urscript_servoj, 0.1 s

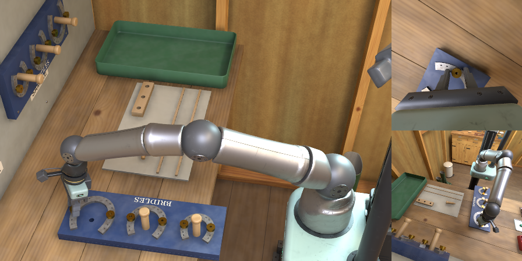R joints -19 60 -27 60 33 59 134, 744 93 57, 14 10 -99, 58 -82 0, 33. Torso joints 522. Base. Camera 197 1073 1373, 14 -71 -69, -98 -19 0
servoj([-0.3304, 1.0424, -0.4723, 1.0483, 0.5775, 1.0219, 2.3454])
rq_move(178)
set_torso([0.522])
set_base([0.000, 0.000, 0.0000])

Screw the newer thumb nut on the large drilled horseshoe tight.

servoj([-0.3260, 1.1330, -0.5106, 0.8650, 0.5171, 1.2095, 2.4371])
